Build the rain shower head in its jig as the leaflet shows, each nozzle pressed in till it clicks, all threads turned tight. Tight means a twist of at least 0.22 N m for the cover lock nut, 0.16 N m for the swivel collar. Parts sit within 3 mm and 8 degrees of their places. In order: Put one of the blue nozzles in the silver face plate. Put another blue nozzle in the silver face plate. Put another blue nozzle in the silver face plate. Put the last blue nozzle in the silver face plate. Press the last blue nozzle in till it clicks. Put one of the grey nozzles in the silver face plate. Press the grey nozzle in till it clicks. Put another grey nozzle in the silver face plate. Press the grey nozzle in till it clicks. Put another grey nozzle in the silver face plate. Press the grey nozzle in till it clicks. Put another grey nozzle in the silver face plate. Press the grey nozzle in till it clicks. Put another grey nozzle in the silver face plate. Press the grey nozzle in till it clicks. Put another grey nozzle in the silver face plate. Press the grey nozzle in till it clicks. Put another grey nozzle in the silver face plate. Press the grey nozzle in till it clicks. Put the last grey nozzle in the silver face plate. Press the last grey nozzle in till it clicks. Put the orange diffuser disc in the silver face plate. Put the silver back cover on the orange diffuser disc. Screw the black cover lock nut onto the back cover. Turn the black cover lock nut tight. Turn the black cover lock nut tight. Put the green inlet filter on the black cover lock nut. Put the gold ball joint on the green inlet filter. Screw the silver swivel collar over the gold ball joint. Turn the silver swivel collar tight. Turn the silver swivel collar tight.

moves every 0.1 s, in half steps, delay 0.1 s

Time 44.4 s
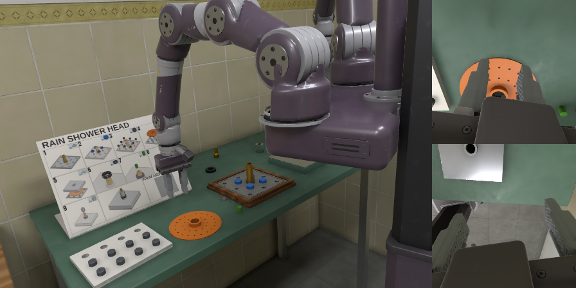C518 R598554569500600499561501579094e594449518 L456612477500600500587500550036e477493454

L425504407500494500500
L425502407499492502500
L426502406499492502500
L426504406499494502500
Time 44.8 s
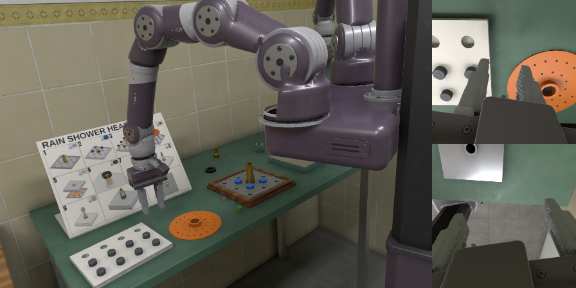C518 R598554569500600499561501579094e594449518 L440613458501600501584499554036e466494440

L425504407499494502500
L425504407499494502500
L425506407499494502500
L429510411499494502500
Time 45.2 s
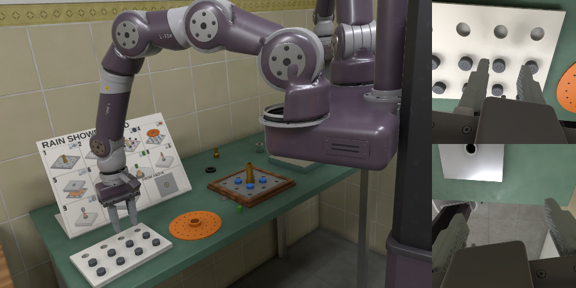C518 R598554569500600499561501579094e594449518 L425614439501600501582499558036e459499426

L437516420499494502500
L451526441499494502500
L468534461
L486524482
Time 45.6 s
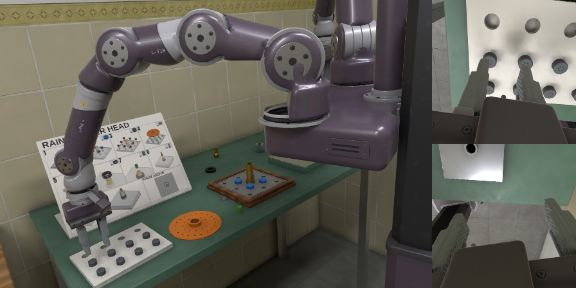C518 R598553569500600499561501579094e594449518 L413619425501600500579499561036e455508417

L497508495
hold
hold
hold
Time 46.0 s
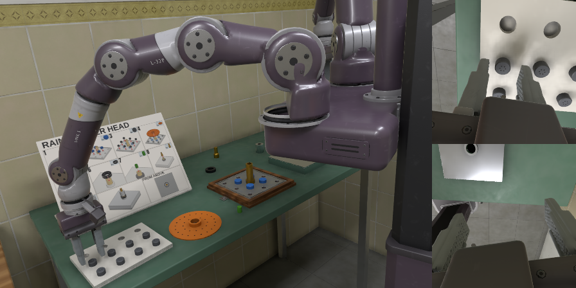C518 R598554569500600499561501579094e594449518 L412621423500600500579500561036e455509417

hold
L500512497
L500522497
L500518497
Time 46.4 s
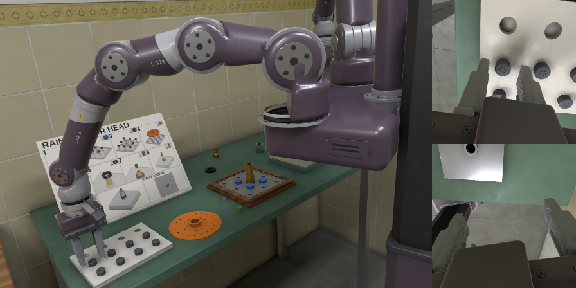C518 R598554569500600499561501579094e594449518 L412623423500600500579500561036e455512417

hold
hold
L503498500502500501464
hold
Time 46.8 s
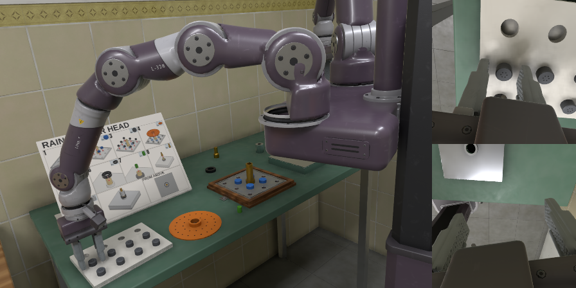C518 R598554569500600499561500579094e594449518 L412624423500600500579500561019e455513416

hold
hold
L501496498
L501486498
L504474501
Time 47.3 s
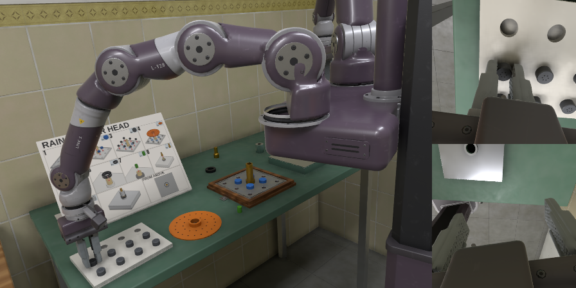C518 R598554569500600499561500579094e594449518 L412623423500600500579500561018e455512416

L515460516
L533456535
L553462555
L568474571
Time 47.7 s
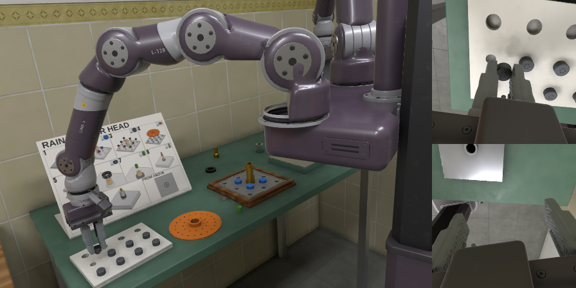C518 R598553569500600499561500579094e594449518 L419615432499600500579501561018e457501421

L575486579
L576492580
L576494580
L575494582
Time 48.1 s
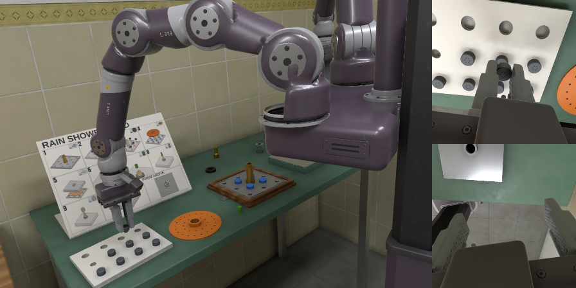C518 R598554569500600499561500579094e594449518 L433614447499600500579501561018e464495434

L576496580
L575496582
L576496580
L575494582
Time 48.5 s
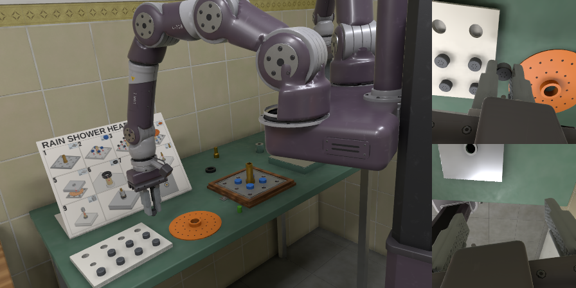C518 R598554569500600499561500579094e594449518 L448613464499600500579501561018e472492447

L575494582
L576496580
L575496579
L573494580
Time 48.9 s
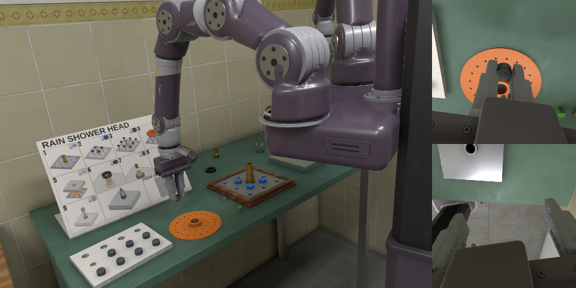C518 R598554569500600499561500579094e594449518 L465612483499600500579501561018e483491459

L573494580
L575494582
L575496582
L575496582
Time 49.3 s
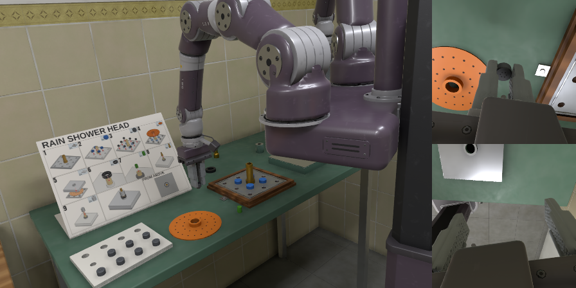C518 R598554569500600499561500579094e594449518 L479611498499600500579500561018e496492469

L573496580
L575494582
L575496582
L573498580500500500500
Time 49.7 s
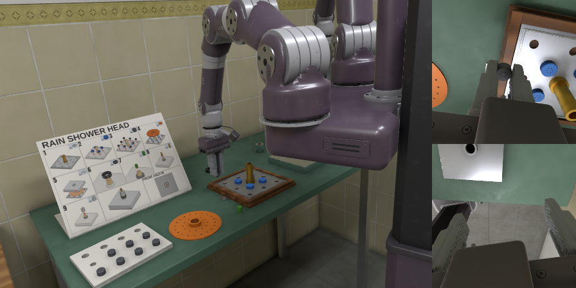C518 R598554569500600499561500579094e594449518 L496610517499600500579500561018e508496476

L569504576
L563510568
L546522548
L529528531
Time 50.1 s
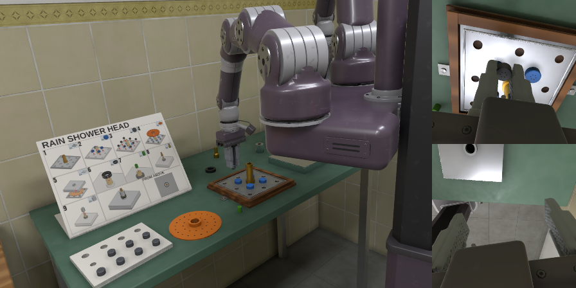C518 R598554569500600499561501579094e594449518 L507612529499600499579501561018e517505481

L512522513
L505508504501500498500
hold
hold
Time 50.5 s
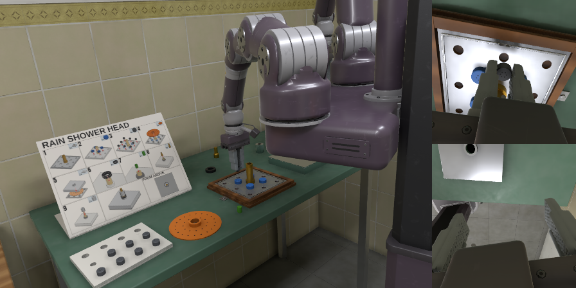C518 R598554569500600499561501579094e594449518 L508615531500600500579500561018e518509482

L501514498
L500528500
L498530499
L498520499
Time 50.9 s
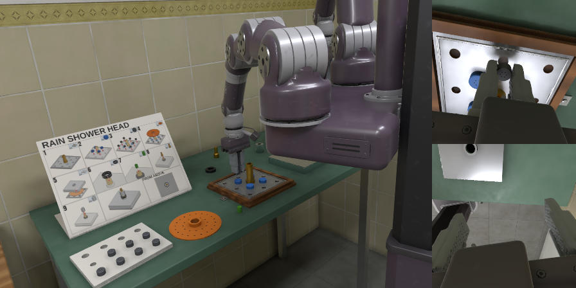C518 R598554569500600499561501579094e594449518 L508620531500600500579500561018e518514482

L500516497
L501514498
L501512498
L501516496
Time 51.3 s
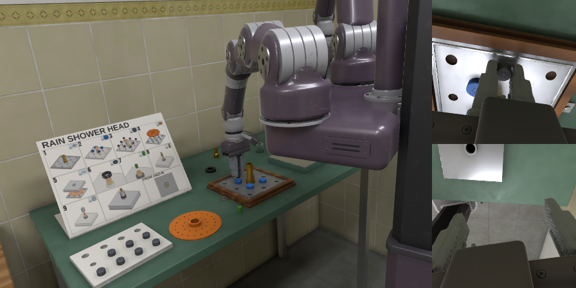C518 R598553569500600499561501579094e594449518 L508622531500600500579500561018e518517482

L500520497
L501522498
L501524498
hold
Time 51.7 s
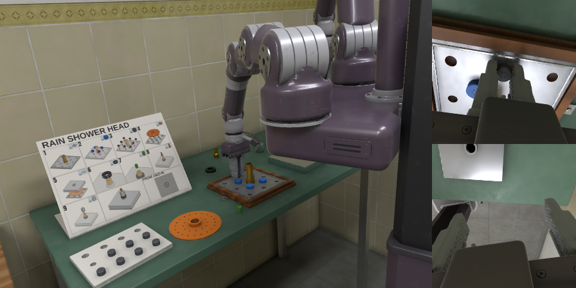C518 R598553569500600499561501579094e594449519 L508623531499600500579501561018e518518482

L503518497
L503512497
L503510497
hold
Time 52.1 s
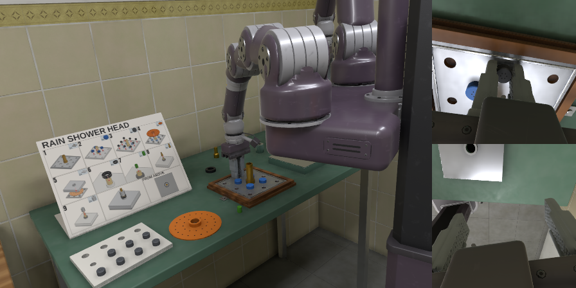C518 R598554569500600499561501579094e594449518 L508624531499600500579501561018e518518482

L503508497
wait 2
L503502497
L503498497501498498510
L503496497501498498509
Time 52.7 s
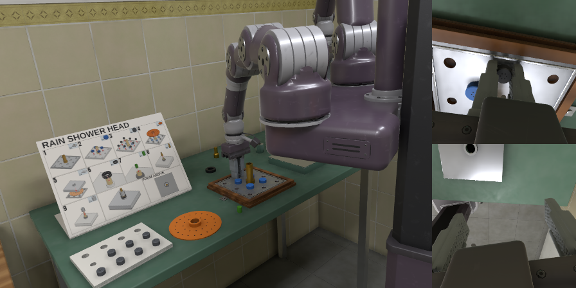C518 R598554569500600499561501579094e594449518 L508624531500600500579500561028e518518482

hold
L501496496500500500500
L500496494
L500480497
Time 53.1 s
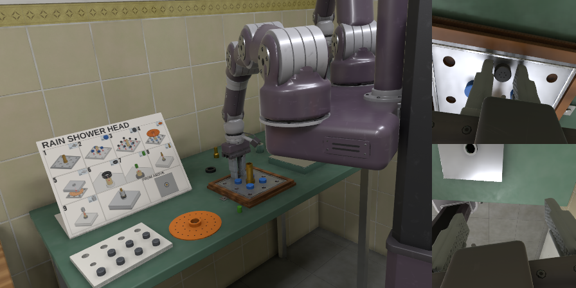C518 R598554569500600499561501579094e594449518 L508623531500600500579500562027e518517482

L500466497
L500470497
hold
hold
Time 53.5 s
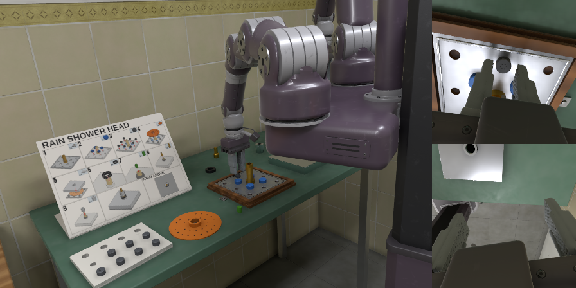C518 R598554569500600499561501579094e594449518 L508619531500600500579500562027e518512482

L501500498500500500473
hold
L500498497
hold
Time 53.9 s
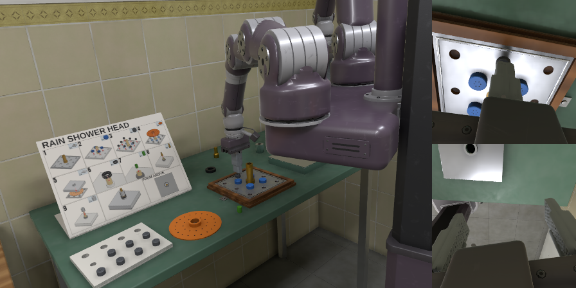C518 R598554569500600499561501579094e594449518 L508619531500600500579500562000e518513482

hold
L500506497
L501514498
L503524497
L501528498
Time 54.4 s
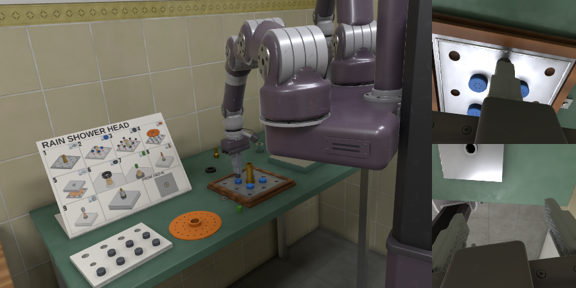C518 R598554569500600499561501579094e594449518 L508621531500600500579500562000e518515482

L500526497
hold
L497512500
L497506500
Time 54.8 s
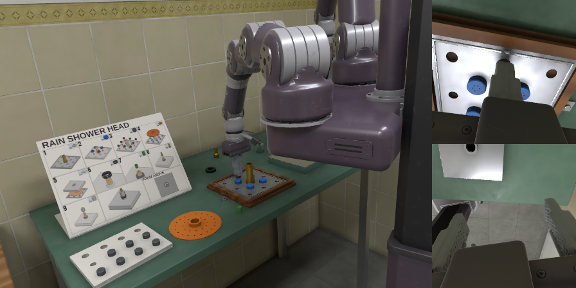C518 R599553569500600500561501579094e594449519 L509622531500600500579500562000e518516482

hold
hold
hold
hold
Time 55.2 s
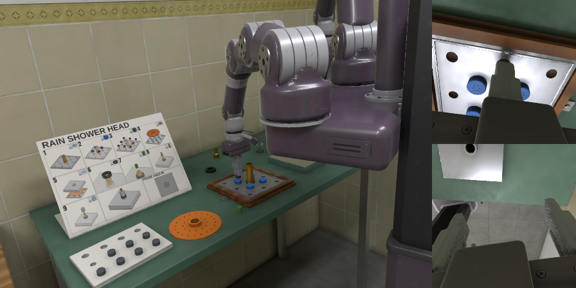C518 R599554569500600499561501579094e594449518 L509622531500600500579500562000e518516482

L498494499
L495482496502500501536
L483464483
L469452462
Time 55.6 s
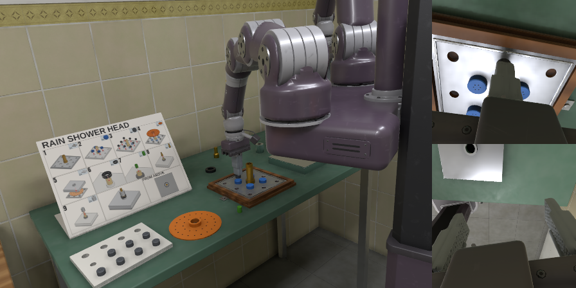C518 R598554570500600499561501579094e594449518 L507619530500600500579500562036e517511482

L452448439
L438452425
L431462418
L428474415498500499500
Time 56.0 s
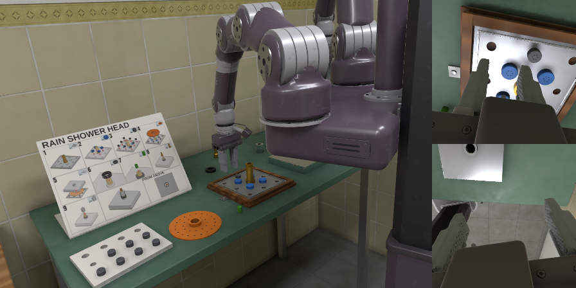C518 R598554569500600499561501579094e594449518 L497610519500600501579500562036e509496476

L429484414
L428490413
L426496411
L426500411
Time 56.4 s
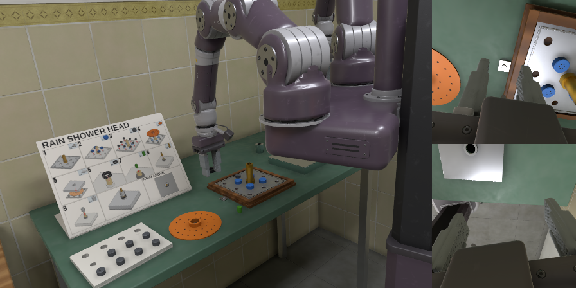C518 R598554569500600499561501579094e594449518 L482607502500600501579499562036e497490468

L426504411
L428506413
L428508413
Re500502500 L428508413e437502453
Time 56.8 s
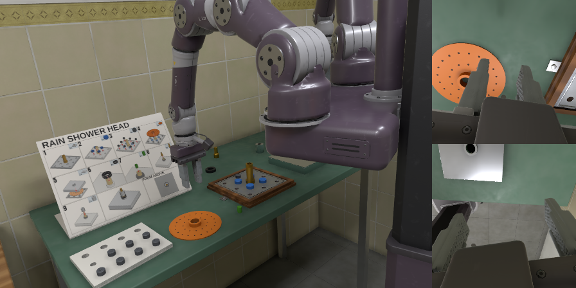C518 R598554569500600499561501579094e594449518 L467609484501600500579499562036e485489459

L425510413
L425510413
L426510414
L428510413
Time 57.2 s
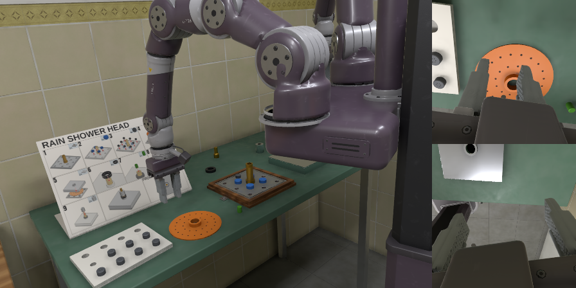C518 R598554569500600499561501579094e594449518 L452611467501600500579499562036e473490447

L425510413
L425508413
L425510413
L428512415
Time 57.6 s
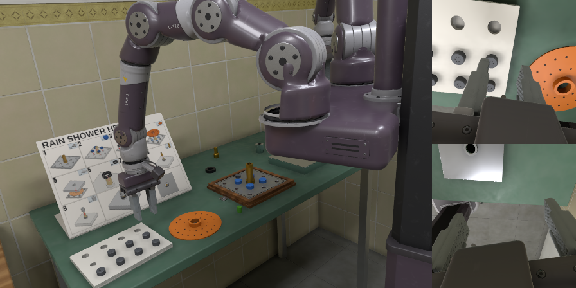C518 R598554569500600499561501579094e594449518 L437613450500600500579499562036e464494434

L434518421
L440522429
L456530448
L471534466
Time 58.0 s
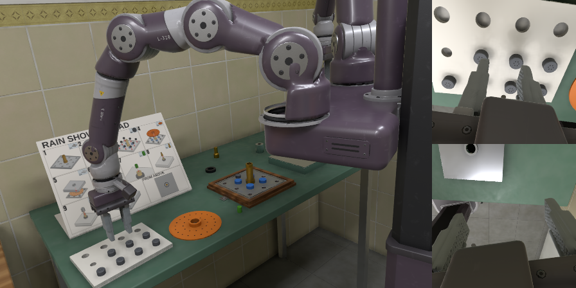C518 R598553569500600499561501579094e594449518 L424617434501600500579499562036e458501424

L486524482
hold
hold
hold
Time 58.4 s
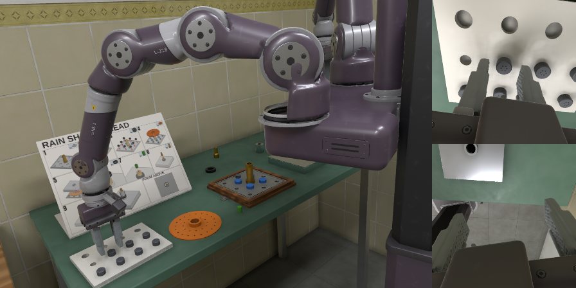C518 R598554569500600499561500579094e594449518 L421621432500600500579500562036e457505423

L503510500
L503522500
L500518500
L500506500
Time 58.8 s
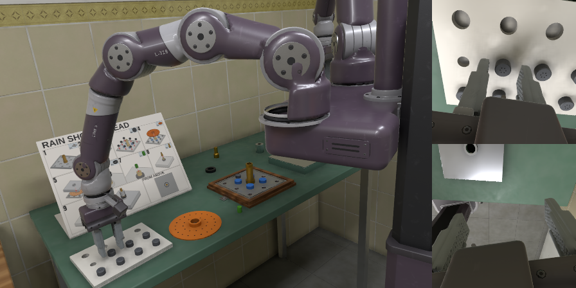C518 R598554569500600499561500579094e594449518 L421624432500600500579500562036e457508423

hold
L501498498502500501464
L501498498
hold
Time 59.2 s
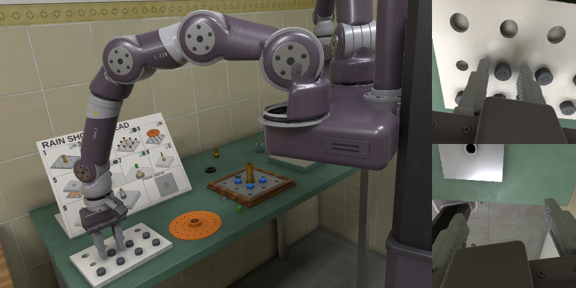C518 R598554569500600499561501579094e594449518 L421624432500600500579500562019e457508423

hold
L501496498
L501486498
L504472501
L517460517
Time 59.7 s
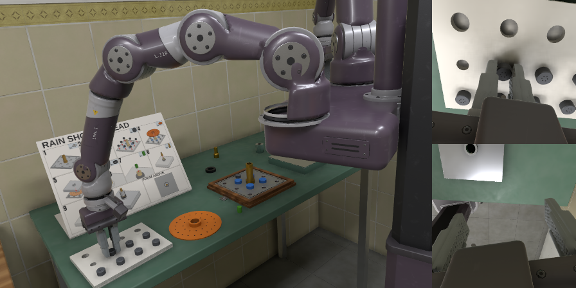C518 R598554569500600499561500579094e594449518 L421623432499600500579500562018e458505423

L534454538
L554462560
L567474578
L575486587
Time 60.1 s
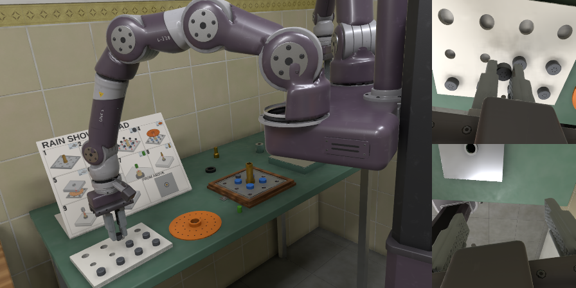C518 R598553569500600499561500579094e594449518 L429615441499600500579501562018e463496431

L575492587
L575494587
L575494587
L578492587
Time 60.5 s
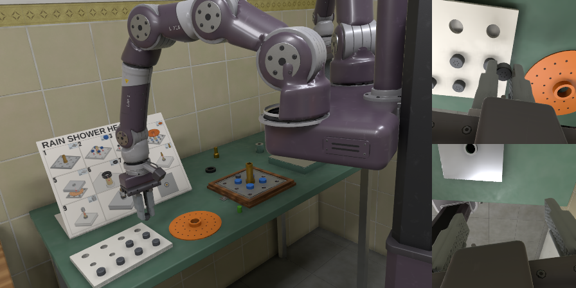C518 R598554569500600499561500579094e594449518 L444613460499600500579501562018e471493445

L575494587
L575494587
L577494589
L574492589501500498500
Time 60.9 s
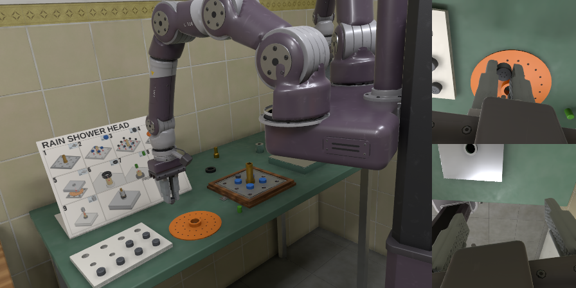C518 R598554569500600499561500579094e594449518 L460612478499600500579501562018e483492458

L574494589
L574494589
L575494587
L575494587
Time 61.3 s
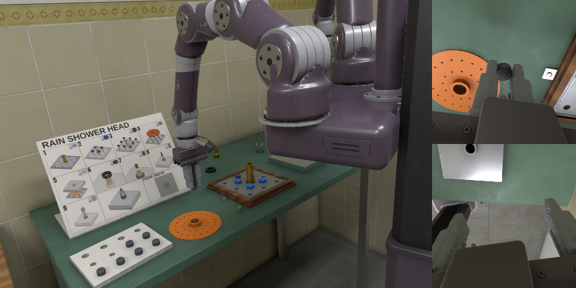C518 R598554569500600499561500579094e594449518 L475611497499600500579501562018e495493469

L574494589
L571502583
L564510575
L549522556
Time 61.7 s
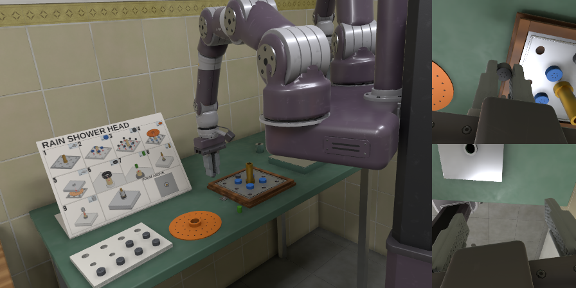C518 R598554569500600499561501579094e594449518 L490611514499600500579501562018e506498476

L532528536
L514522518
hold
hold
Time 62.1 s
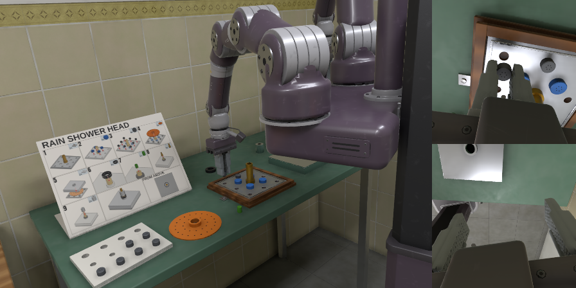C518 R598554569500600499561501579094e594449518 L496616521500600500579500562018e509504479

hold
L500512497
L498526499
L498528499
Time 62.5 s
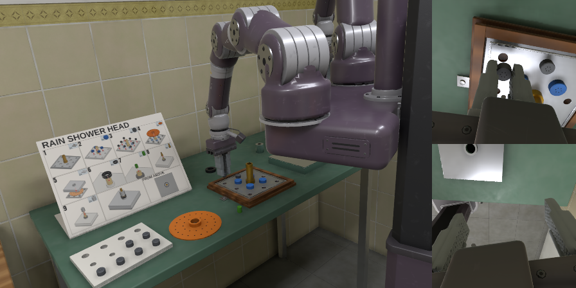C518 R598554569500600499561501579094e594449518 L496617521500600500579500562018e509507479

L500522497500500500500
L500516497
L500514497
L501510498
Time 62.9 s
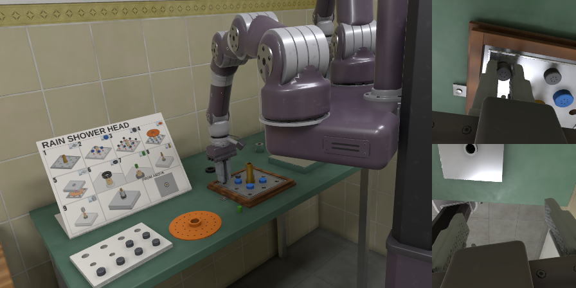C518 R598554569500600499561501579094e594449518 L496622521500600500579500562018e509511479

L501512496
hold
L501510498
hold
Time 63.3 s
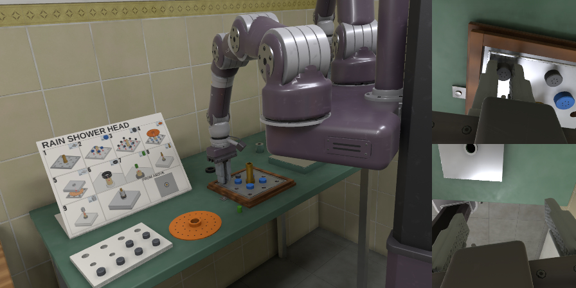C518 R598554569500600499561501579094e594449518 L496622521500600500579500562018e509511479

hold
L501504498
L501498498500500500510
L501496498500500500509
hold
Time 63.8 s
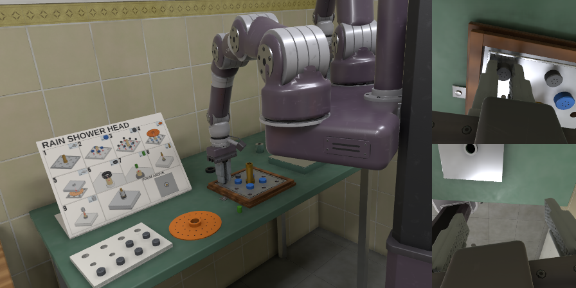C518 R598554569500600499561501579094e594449518 L496622522500600499579501562027e509511479

hold
L500494494
L498484496
L500476497
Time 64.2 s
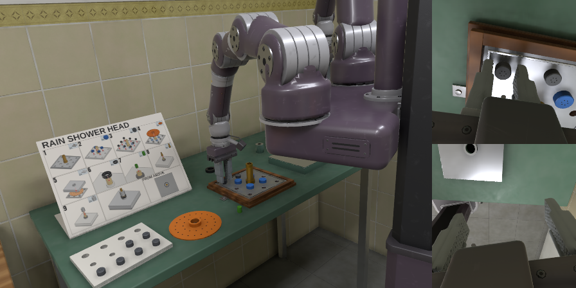C518 R598554569500600499561501579094e594449518 L496621521500600500579500562027e509510479

L501480498
hold
hold
L500498497501500498473
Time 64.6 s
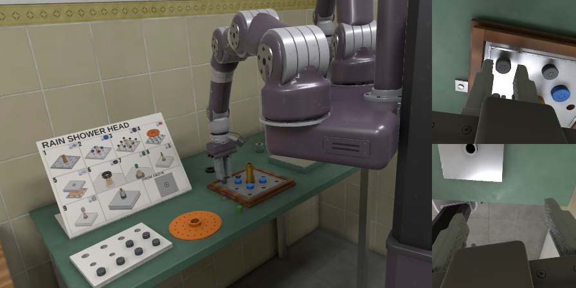C518 R598554569500600499561501579094e594449518 L496619521500600500579500562027e509508479

hold
L500498497500500500500
hold
hold
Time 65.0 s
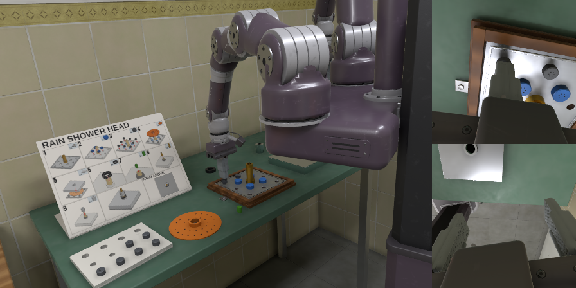C518 R598554569500600499561501579094e594449518 L496619521500600500579500562000e509508479

L501506498
L500514497
L500524497
L500528497
